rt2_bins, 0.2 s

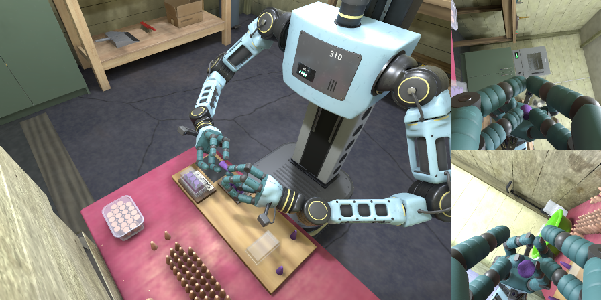R 506 -3 197, 42 89 17, 51 -7 -86, 28, tips 19 -22 131, 19 22 131, -19 22 131, -19 -23 131. L 506 55 186, 49 -85 16, -18 8 98, 0, tips 19 7 130, 19 -7 130, -19 -10 131, -19 10 131. Base. Camera 760 349 710, -43 -52 -73, -78 63 0

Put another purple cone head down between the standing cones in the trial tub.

0 127 128 128 128 128 128 191 128 128 128 128 128 128 128 128 128 128 128 128 128 128 128 128 128 128 255 128 128 128 128 128 128 128 128 128 128 128 128 128 128 128
